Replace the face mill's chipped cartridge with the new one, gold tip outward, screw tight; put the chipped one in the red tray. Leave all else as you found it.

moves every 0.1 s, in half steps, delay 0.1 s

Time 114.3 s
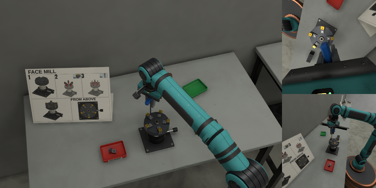C551 R506810484500600500416500555015

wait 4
R503496498
hold
hold
R503496498
hold
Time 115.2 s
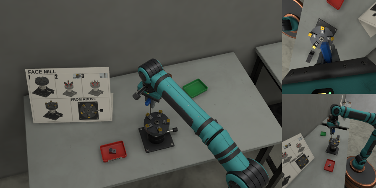C551 R506811484500600500416500554015

hold
R503508498
R503518498500502500500
R503522498
R502520496
R502518496500502500500
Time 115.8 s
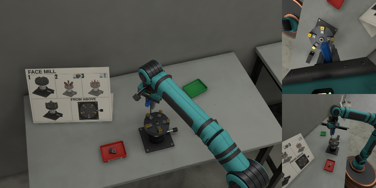C551 R506813484500600500416500555015

R502518496500510500500
R502514499500548500500
R502506499500592500500
R503500498500626500500
